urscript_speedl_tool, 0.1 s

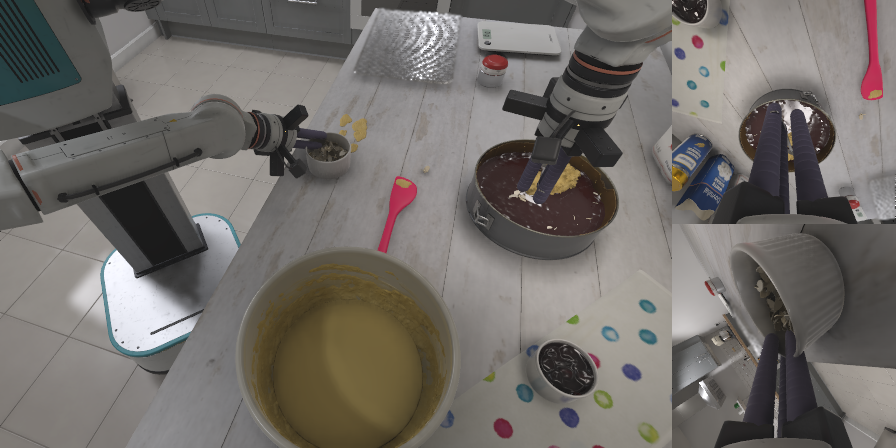R -54 514 630, 61 57 55, -5 72 -69, 12. L 268 387 359, -2 100 -5, -87 1 49, 15. Camera 551, -2 79 61, 100 3 0

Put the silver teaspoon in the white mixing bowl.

speedl(in_tool([-0.005, -0.007, 0.005, 0.00, 0.00, 0.00]), a=5) # right
rq_move(188) # right
speedl(in_tool([0.102, 0.038, -0.007, 0.00, 0.00, 0.00]), a=5) # left
rq_move(234) # left
